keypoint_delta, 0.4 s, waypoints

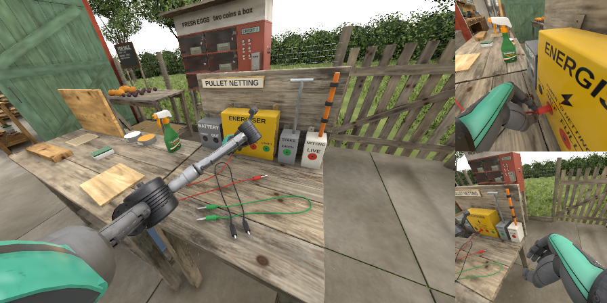R 393 188 188, -59 76 27, 41 0 91, 23, tips 15 28 124, 21 66 126, 4 66 125, -12 66 122, -28 68 109. L 8 373 585, 24 83 50, 90 -1 -43, 0, tips 15 -36 124, 21 -52 126, 7 -44 64, -10 -41 57, -22 -41 52. Base. Head 27 23. Camera 436, -5 55 83, 100 9 0

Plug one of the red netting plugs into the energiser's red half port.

R503502503500500504497501496t500501500i500500500m500500500r500500500l500500500 L499501499504500501504500501t500496498i496503498m500500503r500500503l500500501 B501500499
